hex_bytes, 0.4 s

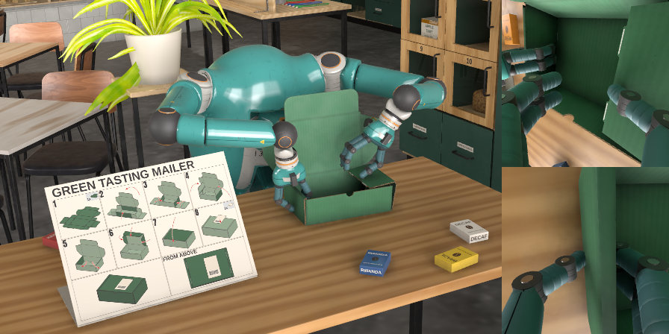R 74 806 1893, 9 96 26, 95 -16 27, 3, tips 0 -6 144, 12 15 146, -12 14 145. L 248 716 1929, -59 80 -7, 75 58 31, 49, tips 0 33 146, 12 -33 147, -12 -33 147. Base. Camera 1608, -2 34 94, 100 5 0

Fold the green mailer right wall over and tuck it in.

800800800800800800FEE80080080080080080080080080080080080080080080096F80080F807800800800800800800800800800
